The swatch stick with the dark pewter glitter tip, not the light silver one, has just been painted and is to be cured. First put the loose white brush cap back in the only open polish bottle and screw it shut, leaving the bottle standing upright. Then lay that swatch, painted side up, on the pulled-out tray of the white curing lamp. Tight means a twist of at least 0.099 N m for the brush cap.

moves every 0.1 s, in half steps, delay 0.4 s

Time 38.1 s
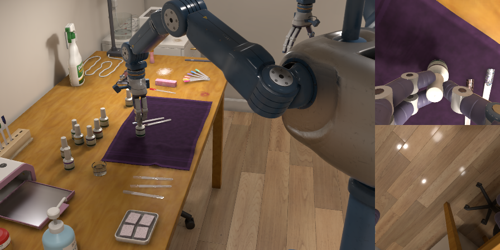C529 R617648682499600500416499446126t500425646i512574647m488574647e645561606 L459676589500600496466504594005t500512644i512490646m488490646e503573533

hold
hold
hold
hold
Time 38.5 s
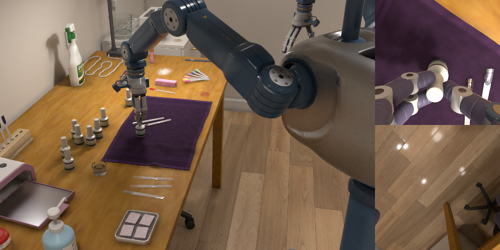C529 R617648682499600500416499446126t500425646i512574647m488574647e645561606 L459675588500600495466504594005t500512644i512490646m488490646e503572533

hold
L503498495502500500500
hold
L503502495
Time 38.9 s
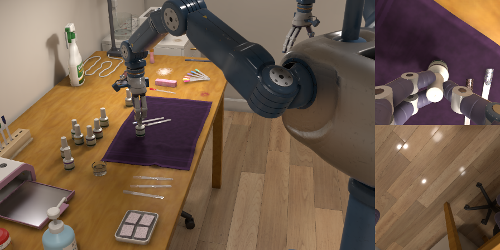C529 R617648682499600500416499446126t500425646i512574647m488574647e645561606 L459675588500600495466504594005t500512644i512490646m488490646e503572533

L503504495502500501500
L503506495
L503504495
L505502495
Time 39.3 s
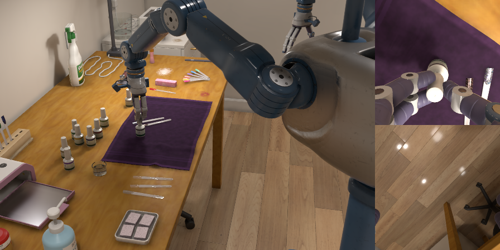C529 R617648682499600500416499446126t500425646i512574647m488574647e645561606 L459675588501600496466504594005t500512644i512490646m488490646e503572532

L503500495
hold
hold
R486500483492508502500t500505500i500494500m500494500 L501506494t500474486
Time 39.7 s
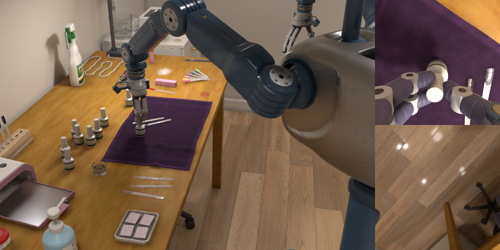C529 R617648682499600500416499446126t500425646i512574647m488574647e645561606 L459677589500600497466503594005t500512644i512490646m488490646e503572533

R464504469482514504500t500512500i500488500m500488500 L501512494500502500500
R443510458472520504500t500511500i500489500m500489500 L501512496500518500500
R431512450469524507500t500510499i500490499m500490499 L501508496500538500500
R424516446465526508500t500507500i500489500m500489500 L503508495498562500500
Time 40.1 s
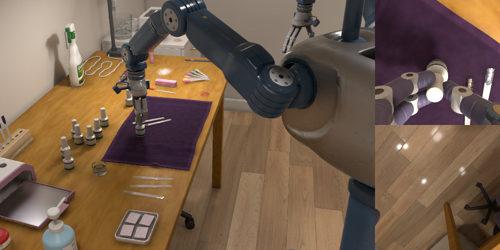C529 R616648681499600498415498447126t500426646i512572647m488572647e644561606 L459677588500600497466503594005t500512645i512490646m488490646e503573533

R423518442463528509500t500506500i500489500m500489500 L505508495498584500500
R422522436459528507500t500506500i500488500m500488500 L504508493500602500500
R426520435459526507500t500507500i500489500m500489500 L504508493500610500500
R426522429459526507500t500507500i500489500m500489500 L504508491498616500500
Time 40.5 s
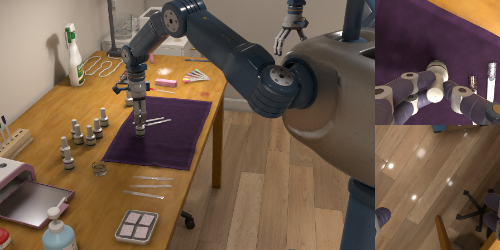C529 R602650672493597478408485463099t500440646i512557647m488557647e635568609 L459678589499600497490503599005t500512645i512490646m488490646e503573533

R428524426459528507500t500508500i500488500m500488500 L504508491498618500500
R427526424459528507500t500509500i500495500m500495500 L504508491498620500500
R430526426459528507500t500509500i500495500m500495500 L502508491498616499500
R429524424459528507500t500509500i500497500m500497500 L502508489498618499500
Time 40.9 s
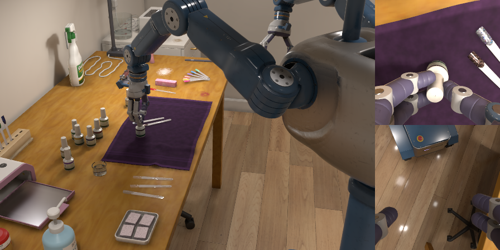C529 R585653662481588456405473486078t500448646i512543647m488543647e626579611 L460678588497600498560503580005t500512645i512490646m488490646e503572533

R431524424459528507500t500509500i500497500m500497500 L502508489498618500500
R429524424458528506500t500507499i500493499m500493499 L502508489498620500500
R432524429458528506500t500504500i500499500m500499500 L500508490498616500500
R429524430461528507500t500501500 L498508490498618499500
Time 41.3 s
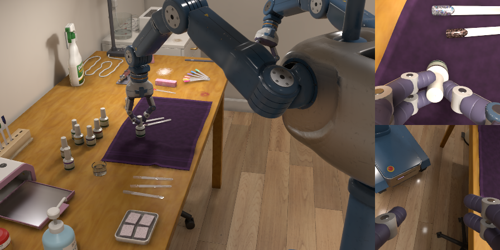C529 R568656651467572440406467512060t500459646i512536647m488536647e620588612 L460678588497600500599503510005t500512645i512490646m488490646e503570532

R429522432461528507500 L498508490498616499500
R427520431461530507500 L496508491498620500500
R427518433461530509500 L496508491498618500500
R426518437463528509500 L496508493498618500500
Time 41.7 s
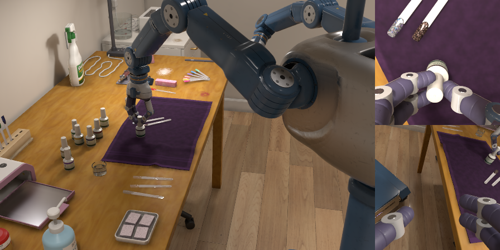C529 R553659641453555431412468535050t500465646i512533647m488533647e616593611 L460678587497600503581504442005t500512645i512490646m488490646e503569531

R422518438463528509500 L497508495498620500500
R423514442465528508500 L497508495498618500500
R423514444465528508500 L497508495498616500500
R426512445467526508500 L499508494498608500500
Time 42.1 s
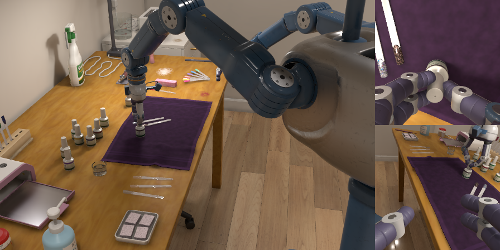C529 R536662630437534430423475559052t500465646i512534647m488534647e610597609 L459678587500600504511504401005t500512645i512490646m488490646e501570530

R431512448469524507500 L499508496498598500500
R445510457475520508500 L499508496498578500500
R462506468483514506500 L501508496498556500500
R481502480490508502500 L501508496499532502500
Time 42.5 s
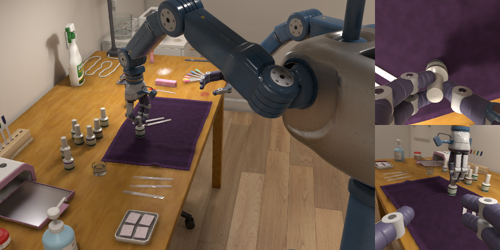C529 R520665620423513438436489576052t500465646i512534647m488534647e603601604 L459678587502600503435504424005t500512645i512490646m488490646e500572530

hold
hold
hold
R498498492 L501500494
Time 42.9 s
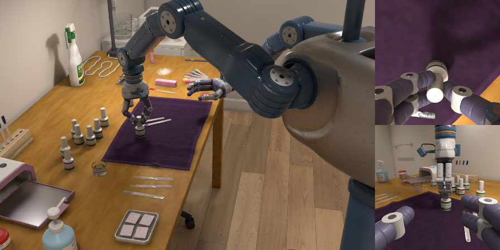C529 R509667613415500447447499585052t500465646i512534647m488534647e596606599 L458679588503600501406503465005t500512645i512490646m488490646e501573531

R496496491 L501494494500498500500
R493496489 L501488494500484500500
R495496489 L503480493500464500500
R495496487 L503466493500442502500
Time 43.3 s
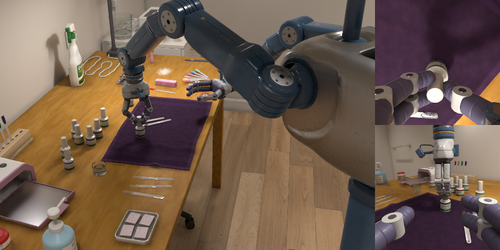C529 R508667613415500447447500585052t500465646i512534647m488534647e595606599 L458678587503600501406503466005t500512645i512490646m488490646e501573531

R494494485 L504452493500422502500
R493494485 L504444493500408500500
R492494483 L506438492500398500500
R490496484 L514438497500394500500
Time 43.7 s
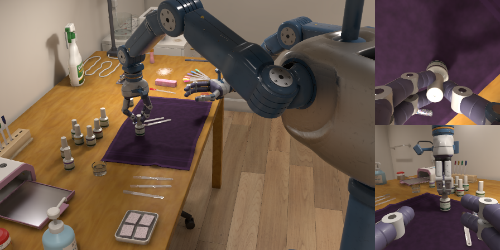C529 R506667612415500447447500585052t500465646i512534647m488534647e595606598 L458676587503600501413503451005t500512645i512490646m488490646e501571530

R490496484 L525442502500394500500
R490496484 L541454509500392500500
R490494484 L553468517502390500500
R492494483 L560480519502394500500
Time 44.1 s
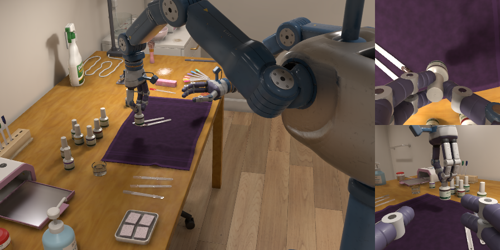C529 R504667610415500447447500585052t500465646i512534647m488534647e593607597 L459665587501600503462503408005t500512645i512490646m488490646e503564527

R492496483 L562488521502392500500
R493496485 L563490523500392500500
R493494485 L563490522500390500500
R495492487 L563490523502392500500
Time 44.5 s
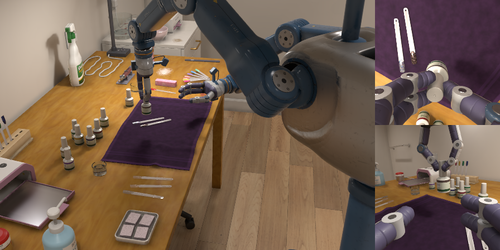C529 R501667608415500447447500585052t500465646i512534647m488534647e592607595 L469657591499600503544504410005t500512645i512490646m488490646e512555527

R494494485 L561490523504392499500
R495494487 L555492524501392498500
R497496486 L549494524501394498500
R497496488 L542498521502400500500
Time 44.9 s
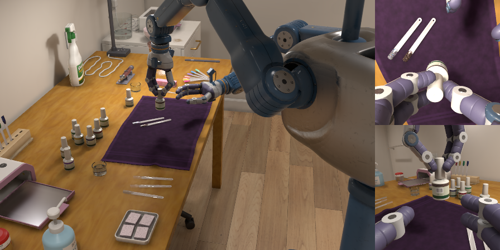C529 R499667607415500447447500585052t500465646i512534647m488534647e591608594 L480655595496600501590504457005t500512645i512490646m488490646e520553531

R499494488 L535498517502414500500
R501492487 L528498514502432500500
R501494487 L521496510502450500500
L513496503501472498500
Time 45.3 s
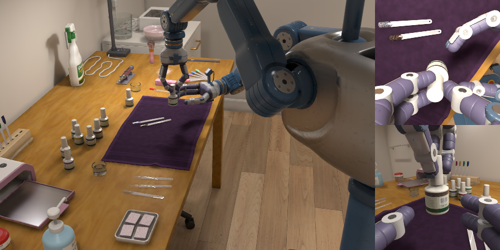C529 R496667605415500447447500585052t500465646i512534647m488534647e590609593 L491654601496600499592504539005t500512645i512490646m488490646e530553537

hold
R504494491 L503498497
hold
hold
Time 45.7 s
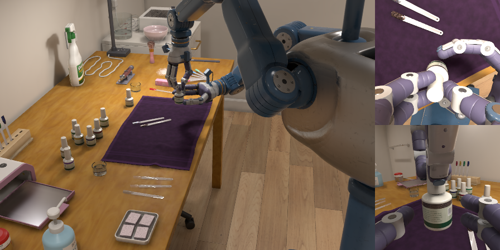C529 R496667605415500447447500585052t500465646i512534647m488534647e589609593 L495654604497600498572503569005t500512645i512490646m488490646e533555538

L503498495500500502500
R506492492
Li500525485
R506492490
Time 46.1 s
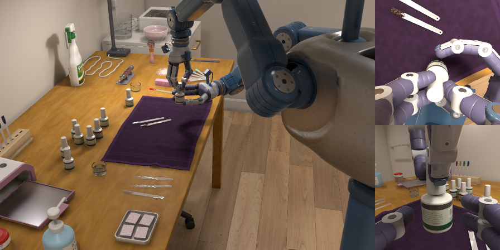C529 R496667605415500447447500585052t500465646i512534647m488534647e589609593 L495654604498600499571503571005t500512645i512490646m488490646e533555539

R506494490
hold
hold
Rt500505500i500495500m500495500
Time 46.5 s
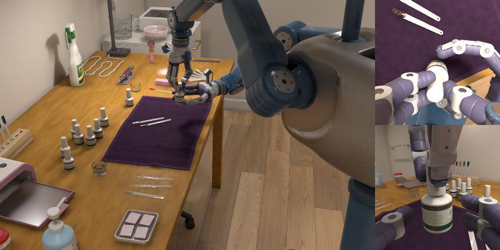C529 R496667605415500447447500585052t500465646i512534647m488534647e589608593 L495654604497600499571503571005t500512645i512490646m488490646e533555539

hold
Rt500505500i500495500m500495500
Rt500505500i500494500m500494500
Rt500505500i500494500m500494500
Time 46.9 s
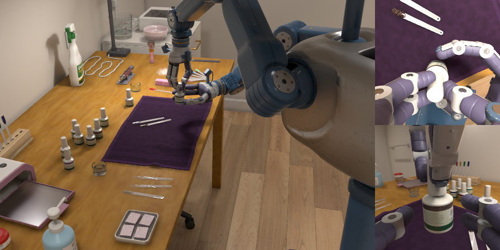C529 R496667604415500447447500585050t500466646i512533647m488533647e589608593 L495654604497600499571503571005t500512645i512490646m488490646e533555539

Rt500506500i500494500m500494500
Rt500505500i500494500m500494500
Rt500505500i500494500m500494500
Rt500503500i500494500m500499500
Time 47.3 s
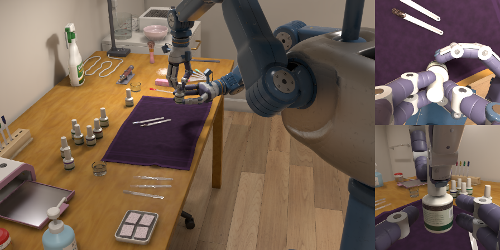C529 R496667604415500447447500585038t500471646i512527647m488527647e589608593 L495654604497600499571503571005t500512645i512490646m488490646e533555539

Rt500512496i500491497m500491497
Rt500523490i500483493m500482493
Rt500532484i500476489m500475489
Rt500530485
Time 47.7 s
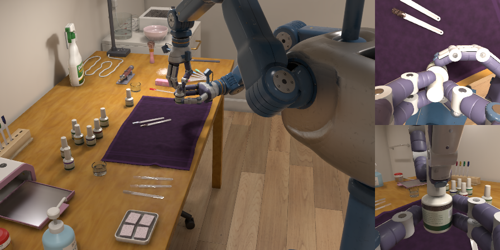C529 R496667604415500447447500585029t500476646i512522647m488522647e589608593 L495654604497600498571503571005t500512645i512490646m488490646e533555539

Rt500530485i500476490m500475490
hold
hold
L503496497500516500500
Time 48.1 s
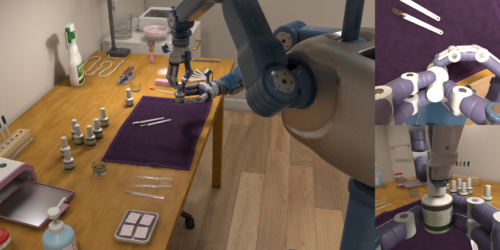C529 R496667604415500447447500585025t500479645i512520646m488521646e589608593 L495654604497600498571503571005t500512645i512490646m488490646e533555539

L503498497500536500500
L503498497500560500500
L503498495500578500500
L503496495500592500500
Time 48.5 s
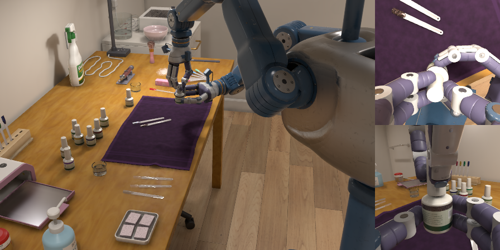C529 R496667604415501447447500585025t500479645i512520646m488521646e589608593 L495654604497600498571503570005t500512645i512490646m488490646e533555539

L503496495500600500500
L503498495500604500500
L503498493500608500500
L503498493500606500500
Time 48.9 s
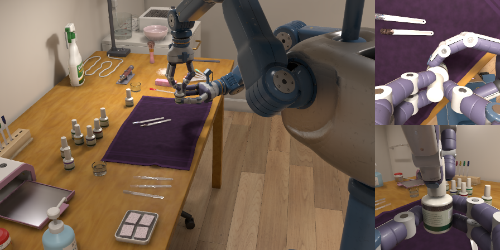C529 R496667604415501447447500585025t500479645i512520646m488521646e589608593 L495654604497600499595503531005t500512645i512490646m488490646e533554538

L501498496500608500500
L501498496500606500500
L501498496500606500500
L499498496500606500500
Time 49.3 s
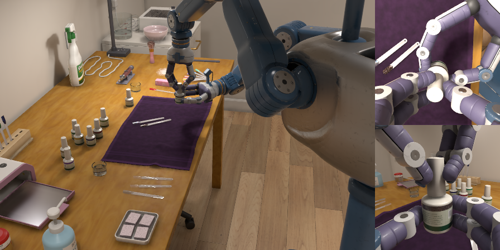C529 R496667604415500447447500585025t500479645i512520646m488521646e589608593 L495654603498600502587503451005t500512645i512490646m488490646e533553537

L499498496500606500500
L500498498500606500500
L501498498500608500500
L501496498500608500500
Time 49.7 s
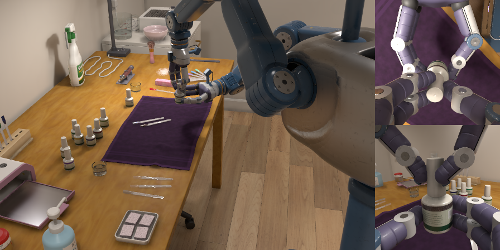C529 R496667604415501447447500585025t500479645i512520646m488521646e589608593 L495654603500600503529503404005t500512645i512490646m488490646e532553537

L501496498500608500500
L502498500500606500500
L502498500500608500500
L502498500500600500500
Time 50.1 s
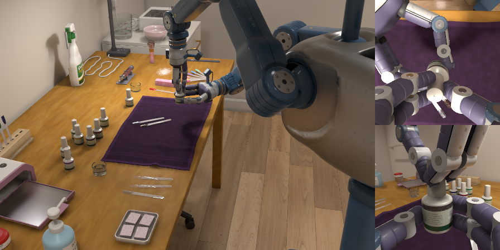C529 R496667604415501447447500585025t500479645i512520646m488521646e589608593 L494654603502600502456503410005t500512645i512490646m488490646e530554537

L501498498500590500500
L501496498502572500500
L503496497502554500500
Rt500532484i500479492m500478492 L503498497500530500500
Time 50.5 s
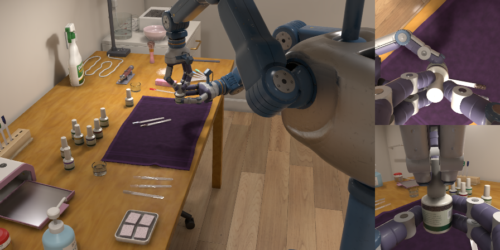C529 R496667605415501448448500585024t500479645i512520646m488521646e589608593 L494655603503600500411503454005t500512645i512490646m488490646e530555537

hold
L503498497500504500500t500474487i500527485m500521489
hold
hold
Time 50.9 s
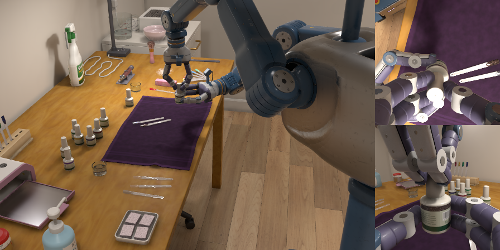C529 R495667605415500448448499585024t500477645i512518645m488519645e589608592 L494654604503600500400503498005t500512645i512489646m488492646e529555538

Rt500525489i500484495m500483495
Rt500509498i500494499m500494499
Rt500499500i500501500m500501500
Rt500497500i500503500m500503500
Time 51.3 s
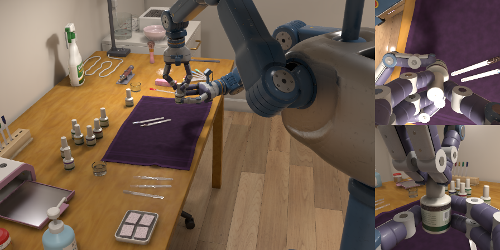C529 R496667605415500448448499585024t500478645i512519645m488519646e589608592 L494654604503600499400503499005t500512645i512489646m488492646e529556538

Rt500496499i500505500m500505500
Rt500487499i500515501m500515500 L503498497500502500500
Ri500517500m500514500
Rt500492500i500510501m500509500
